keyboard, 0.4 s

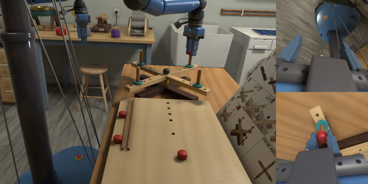R 266 286 1091, 0 100 0, 47 0 -88, 24. L -285 262 1225, 0 100 0, 39 0 -92, 94. Base. Camera 438, 1 42 91, 100 -3 0

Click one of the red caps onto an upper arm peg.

R> z15
